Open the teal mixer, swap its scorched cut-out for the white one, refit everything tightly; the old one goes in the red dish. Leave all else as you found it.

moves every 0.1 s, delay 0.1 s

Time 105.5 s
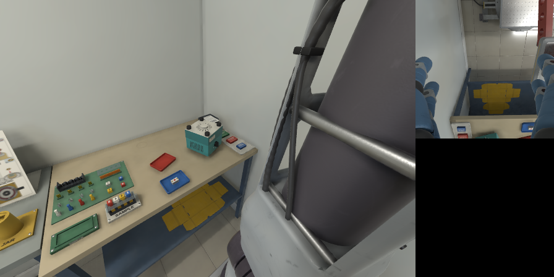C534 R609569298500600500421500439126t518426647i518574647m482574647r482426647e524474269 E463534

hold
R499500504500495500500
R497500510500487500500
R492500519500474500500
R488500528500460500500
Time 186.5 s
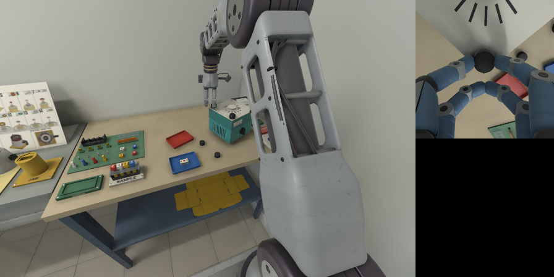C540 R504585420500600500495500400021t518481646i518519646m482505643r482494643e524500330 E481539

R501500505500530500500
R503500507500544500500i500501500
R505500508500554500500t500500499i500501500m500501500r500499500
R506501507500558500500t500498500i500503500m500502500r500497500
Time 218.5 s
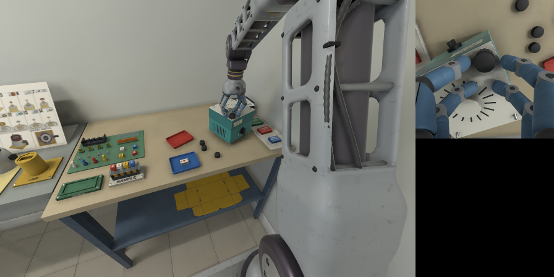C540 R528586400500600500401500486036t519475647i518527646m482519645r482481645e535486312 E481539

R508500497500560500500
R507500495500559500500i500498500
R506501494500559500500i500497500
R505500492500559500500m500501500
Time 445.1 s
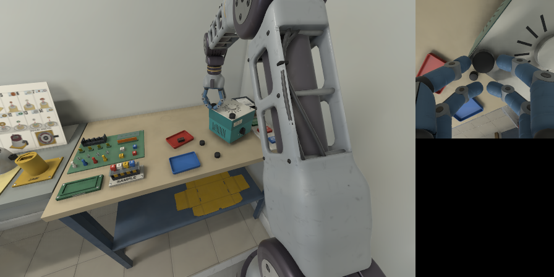C540 R509586415500600500600500502034t518474647i518524647m482514643r482486644e527496325 E481539

R508500504500441500500m500507502r500493502
R507500505500441500500
R506500507500441500500t500501500m500502501
R505500508500441500500
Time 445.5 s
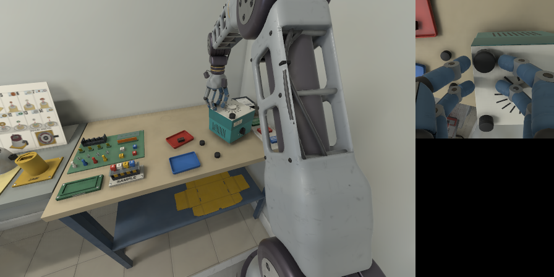C540 R512585417500600500570500571033t518476647i518524647m482523646r482477646e528496326 E481539

R502501509500440500500
R500500509500440500500
R499500510500441500500
R497500509500441500500
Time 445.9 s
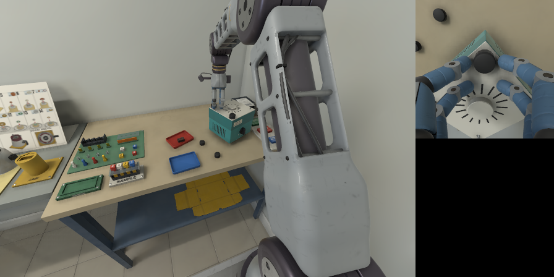C540 R513586420500600500489500599032t518476647i518524647m482524647r482477646e528499329 E481539

R495500507500441500500
R493499506500440500500
R492500505500440500500
R491501503500441500500
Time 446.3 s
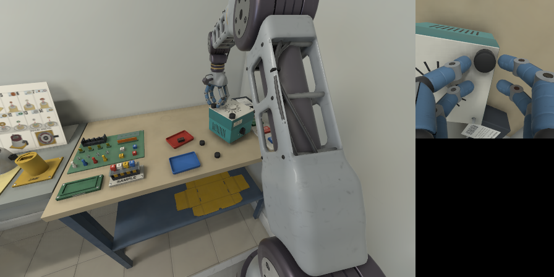C540 R511585424500600500417500555032t518476647i518524647m482524647r482477646e527502332 E481539

R491500500500441500500
R491500499500441500500
R492500497501441500500
R492500495501441500500
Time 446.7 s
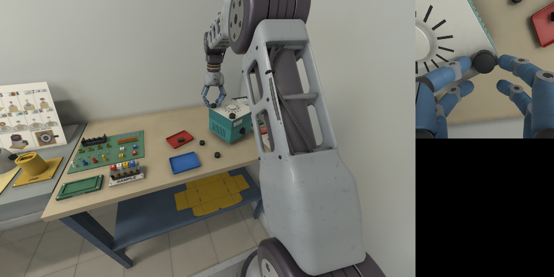C540 R508586424500600500404500471032t518476647i518524647m482524647r482477646e525503333 E481539

R493499493500440500500
R495500493500442500500
R497500493500451500500
R499500494500462500500
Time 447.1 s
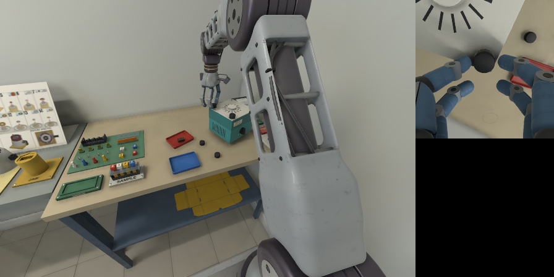C540 R505585422500600500461500408032t518476647i518524647m482524647r482477646e524501331 E481539

R500500497500478500500
R500500499
hold
hold
